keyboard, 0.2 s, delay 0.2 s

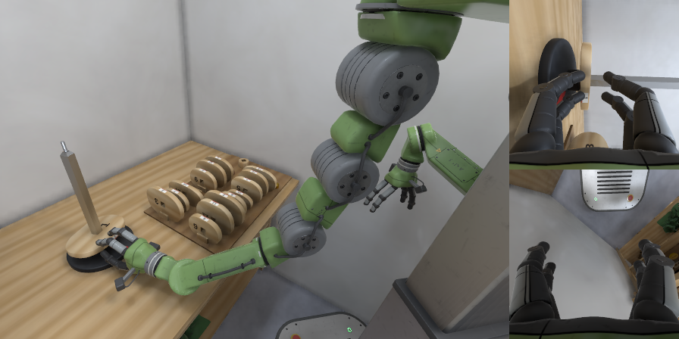R 510 506 640, 0 100 0, -98 0 -19, 126, tips 18 -74 147, 18 74 147, -18 74 147, -18 -74 147. L -363 558 450, -93 3 36, -3 -100 1, 26, tips 18 20 147, 18 -21 147, -18 -23 147, -18 20 147. Base. Camera 637, 4 53 85, 100 -8 0

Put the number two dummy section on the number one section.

L> d18 r27 w6 k4 e8 x1
